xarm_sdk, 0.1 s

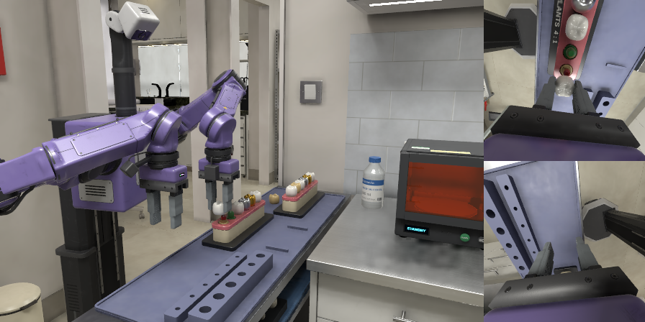R 320 -302 137, 0 0 -100, -98 18 0, 45. L 381 -119 117, 0 1 -100, 98 -18 0, 35. Base. Camera 716 -1052 445, -28 94 -21, 96 28 -1
right.set_servo_cartesian([320.0, -302.1, 137.2, -180.0, -0.2, -100.4])
right.set_gripper_position(407)
left.set_servo_cartesian([381.2, -118.9, 116.9, -179.9, -0.4, 79.8])
left.set_gripper_position(315)
base.move(0.0, 0.0, 0.0)

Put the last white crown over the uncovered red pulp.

right.set_servo_cartesian([320.1, -301.1, 137.5, -180.0, -0.2, -100.4])
left.set_servo_cartesian([382.7, -120.0, 113.5, -180.1, -0.1, 79.6])
left.set_gripper_position(225)
